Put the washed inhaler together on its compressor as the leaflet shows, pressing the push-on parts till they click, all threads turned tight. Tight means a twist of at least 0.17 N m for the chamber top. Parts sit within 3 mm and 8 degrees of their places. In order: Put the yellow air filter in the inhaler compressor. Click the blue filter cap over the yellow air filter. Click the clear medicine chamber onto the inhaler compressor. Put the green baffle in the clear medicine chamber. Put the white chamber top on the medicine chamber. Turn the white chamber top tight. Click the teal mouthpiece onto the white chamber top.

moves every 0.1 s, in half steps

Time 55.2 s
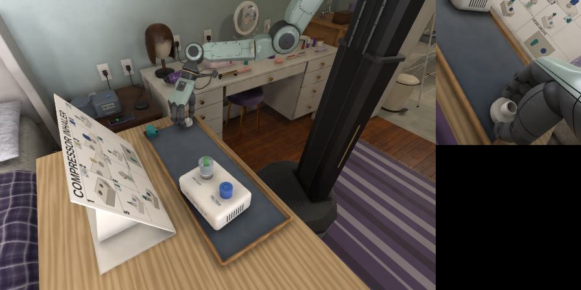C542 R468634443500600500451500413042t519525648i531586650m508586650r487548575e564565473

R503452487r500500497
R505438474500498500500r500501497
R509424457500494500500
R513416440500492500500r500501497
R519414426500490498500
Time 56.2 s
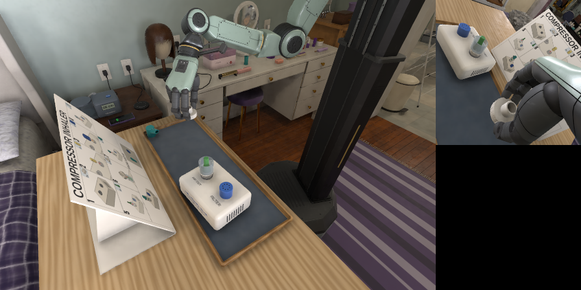C542 R478600402500600501464501407042t519525648i531586650m508586649r487551568e564564460

R529502379498490498500
R528500383498490498500
R526500392498490500500
R523500401498492500500
R520500414498494500500
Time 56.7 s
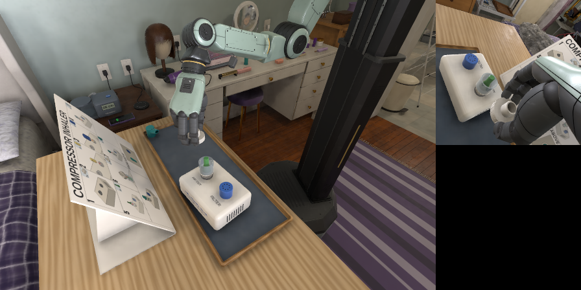C542 R486600372501600501472501404042t519525648i531586650m508586649r487552568e561560447

R517500427498494500500
R513500440
R510500451498498500500
R509502465
R507500476
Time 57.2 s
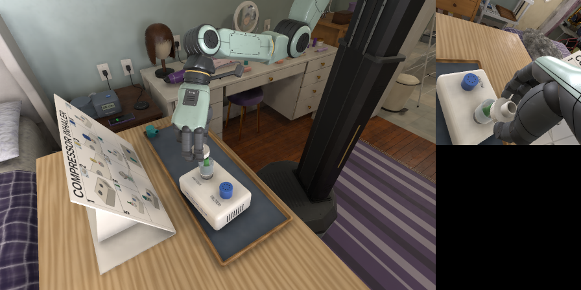C542 R489600359500600501475501403042t519525648i531586650m508586649r487552568e560556439

R503500487
hold
hold
hold
hold
R510504498
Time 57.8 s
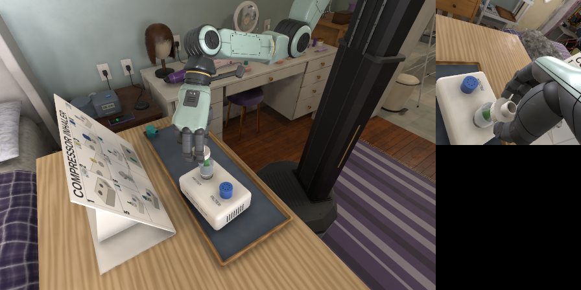C542 R489599357500600500475500403042t519525648i531586650m508586649r487552568e560556439

R518506496
R518514496
R511520495
R505520497
R500516500
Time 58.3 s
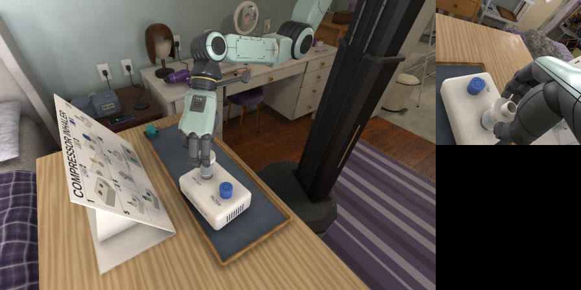C542 R493603356500600500475500403042t519525648i531586650m508586649r487552568e562558439

hold
R500506502
hold
R500502500
hold
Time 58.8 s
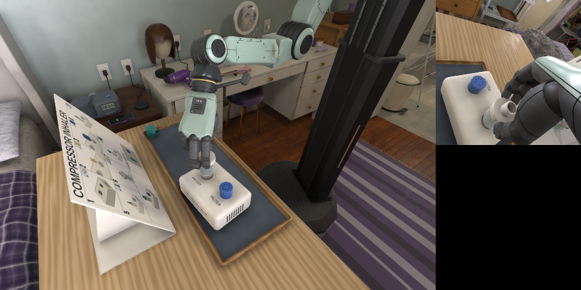C542 R493604356500600500475500403042t519525648i531586650m508586649r487552568e563558439

hold
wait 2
R500504498
R500508498
R500510500
R500510500
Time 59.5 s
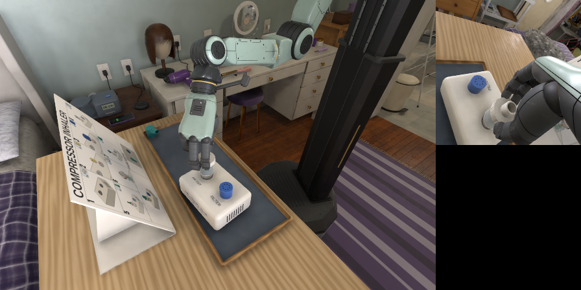C542 R492605356500600500475500403042t519525648i531586650m508586649r487552568e562558439

R500512500
R500512500
hold
R498504500
hold
hold
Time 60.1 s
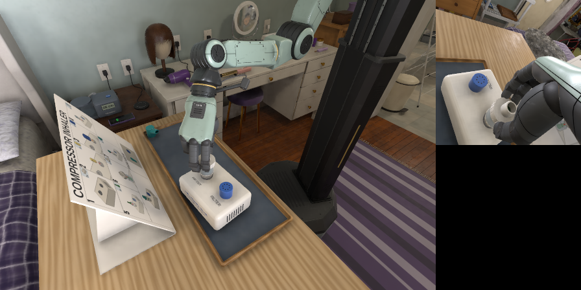C542 R492606356500600500475500403042t520525649i531586650m508586649r487552568e563558439

R500504500500526500500
R500504500500554500500
R500502500500562502500
R502504500500562502500
R500504500500562502500
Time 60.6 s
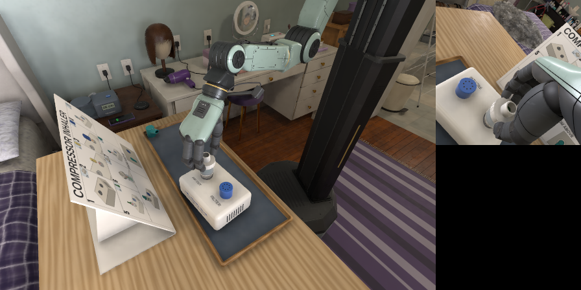C542 R492607356500600500436500423042t519525649i531586650m508586649r487552568e571562441

R500504500500562500500
R500504500500562500500
R500504500502562502500
R500504498502562502500
R500504498500564500500
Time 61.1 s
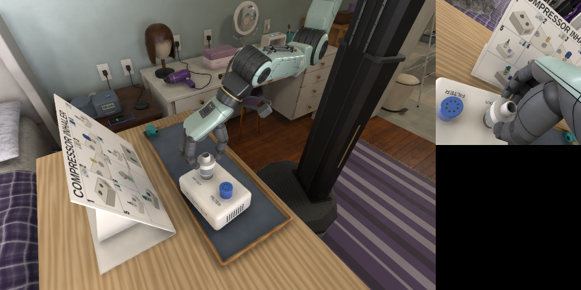C542 R492607356500600500404500472042t519525649i531586650m508586649r487552568e575561435

R500504498500568500500
R500504498502568500500
R500504498502570500500
R500504498502574500500
R500504498502572500500
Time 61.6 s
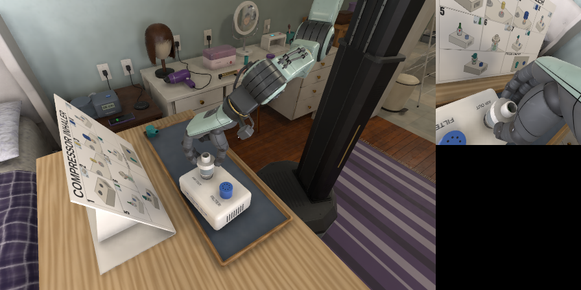C542 R492607356500600499405500531042t519525648i531585650m508586649r487552568e571552421

R500504500502558500500
R500502500502546498500
R500504498502542498500
R500504498500542498500t503516497i499492499
R500502498500532498500t502508499i500496500m500497499
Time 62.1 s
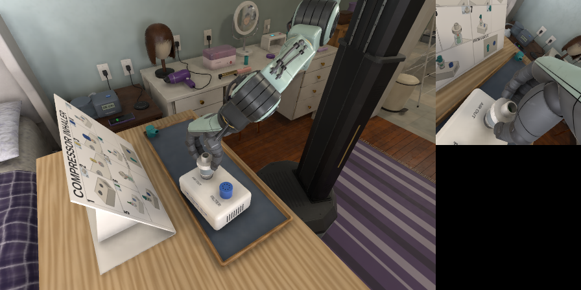C542 R492607356499600500435500576042t519525648i531586650m508586650r487552568e562536407

R500504498502516498500t500499500i500500499m500499500
R500504498502506500500i500501500m500501500
R500504500500504500500t500499500
R500504500500496500500i500501500m500501500
R500502498500484500500t500499500i500501500m500501500
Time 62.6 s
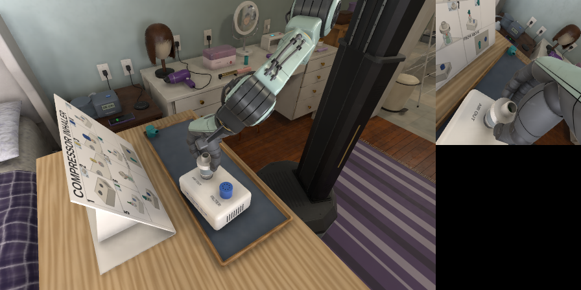C542 R492607356500600500441500581046t518523649i531587650m508588650r487552568e560532404

R500502498500470500500t501495500i500505500m500506500r500499501
R500502500500458500500t501494500i499506500m500508500r500498505
R500504502500452500500t501496500r500497508
R500504500498450500500i500503500m500502500r500497508
R500502500498442500500r500499506
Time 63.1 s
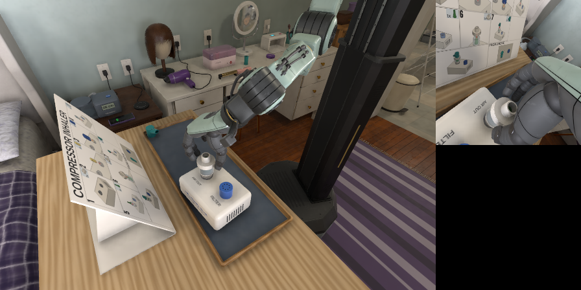C542 R493607356500600501417500556058t519518649i530593650m508596650r487549574e568547416

R500502500500432500500r500500504
R498504502500426500500m500499500r500500503
R498504502498428500500
R500502502498432500500
R498502500498434500500
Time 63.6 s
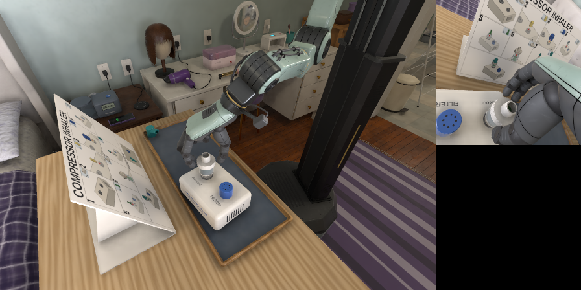C542 R493607356500600501401500488057t520518649i531594650m508594650r487548579e574560432

R498504498498436500500
R500504498498438498500
R500504500498440498500
R498502500498440498500
R498504502498440498500
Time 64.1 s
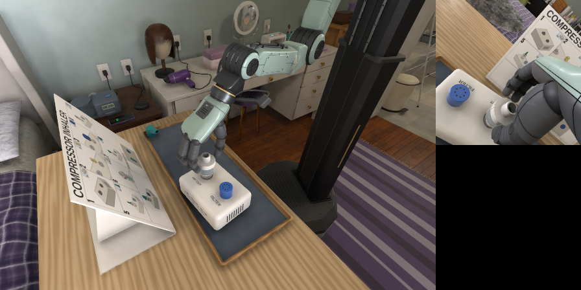C542 R493607356500600501425500434057t520518649i531594650m508594650r487548580e573562440

R498502500498440498500t500502500i500498500m500498500
R498502498500440498500t500506500i500495500m500494500
R498502498500440498500t500509500i500491500m500491500
R500504500500444498500t500510500i500495500m500495500
R498502500500466498500t500499500i500495500m500495500
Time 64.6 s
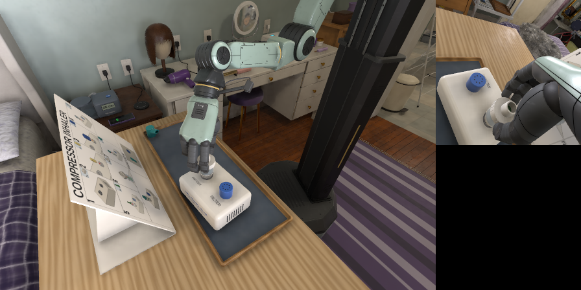C542 R492607356499600500473500404045t520524649i531588650m508587650r487548580e564559440

R500502500500492498500t500502500i499499500m500499500
R500502500500504498500t500508498i499496499m500496498r500500498
R500502500500504498500t500516497i499493499m500494498r500500496
Rt501517497m500493498
Rt501517497i499491499m500492498r500500496
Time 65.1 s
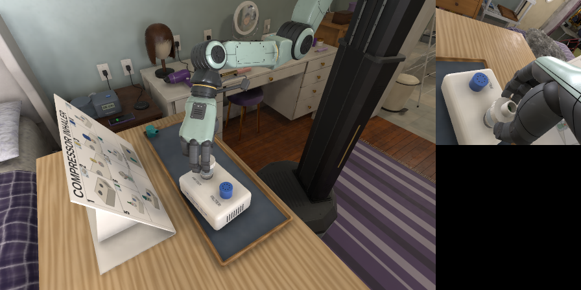C542 R492607356500600500475500403043t519525648i531587650m508586649r487548576e563558440

Rm500491498r500500497
Ri499491498r500500497
R500502500500506500500r500501497
R500502500500528500500
R500502500500550500500t502517497r500501497
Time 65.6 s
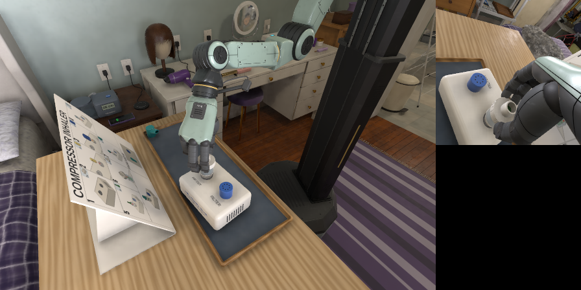C542 R492607356500600500466500406042t519524649i531586650m508586650r487549572e565559440

R500502500500558500500
R502502500500560502500r500501497
R502502500500560502500
R500502500500560500500
R500502500500562500500r499502499
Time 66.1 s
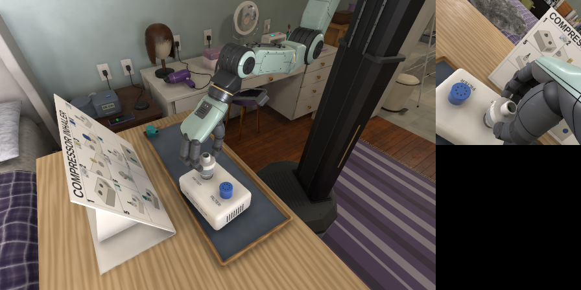C542 R492607356501600499421500439042t520524649i531586650m508586650r487550568e573562440

R502502498502562502500
R502502498502562502500
R502502498500564500500
R500502498502568500500
R500502498502570500500
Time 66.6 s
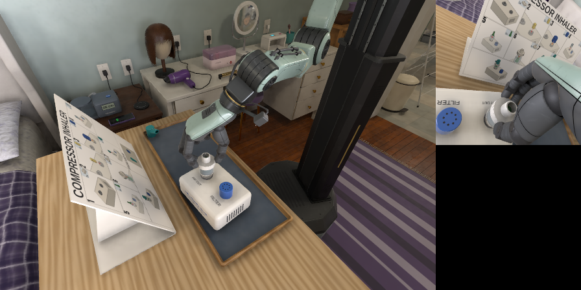C542 R492607356500600499400500496042t519524649i531586650m508586650r486552567e574559431

R500504498502570500500
R500502498502572500500
R502502498502572500500
R500502498502560500500
R500502498502548500500
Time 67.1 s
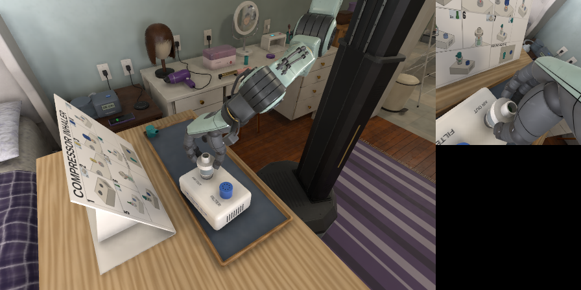C542 R492607356499600499418500557042t519524649i531586650m508586650r486552567e567546415

R500502498502544498500
R500502498502542498500
R500502498502534498500t502509499i499496500m500496499
R500502498502518498500t499500500i500500501m500499500
R500502498500508500500t500499500i500501500m500501500
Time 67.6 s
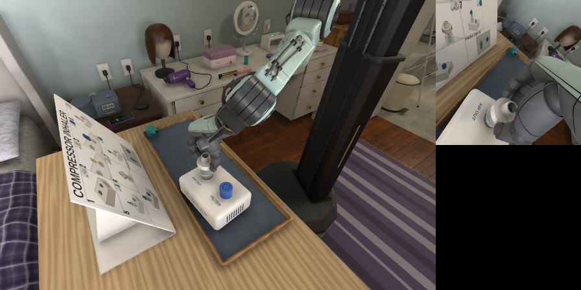C542 R492607356500600500441500581044t519524649i531586650m508586650r486552567e560532404

R502502500500504500500
R502502500500496498500t501500500i500501499m500501500
R500504498502484498500t501499500i500501500m500501500
R500504498502470500500t501495500i500505500m500505500r500500501
R500502500500460500500t500494500i500506500m500508500r500498505
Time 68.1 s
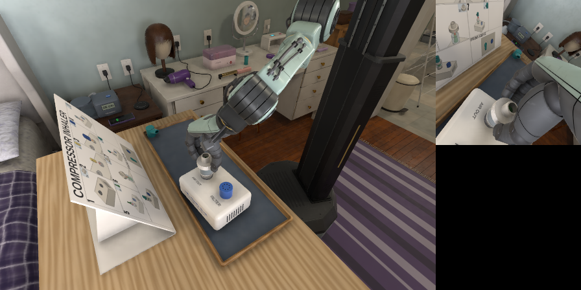C542 R492607356500600500433500574049t519521649i531589650m508589650r486552568e563537407

R500502502498454500500t500496500m500507499r500499506
R500502502500450500500m500503500r500499506
R500504502500444500500m500499500r501499506
R500504500498434500500r501498505
R500504500498430500500m500499500r501498505
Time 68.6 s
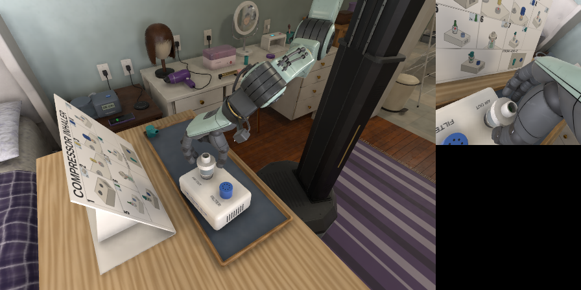C542 R493607356501600500407500537058t519517649i531594650m508595650r486550576e571553422

R498504502498430500500
R498504502498430500500
R498502500498432500500
R500502498498436500500
R500504500498438500500
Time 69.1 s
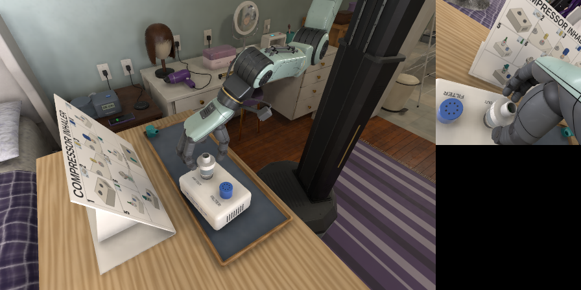C542 R492607356500600501406500465058t519517649i531594650m508594650r487548580e574561436

R500504500498440500500
R498502500498440498500
R498504500500440498500
R498504500500440498500t501502500i500499500m500498500
R500504500500440498500t501505500i500495500m500495500
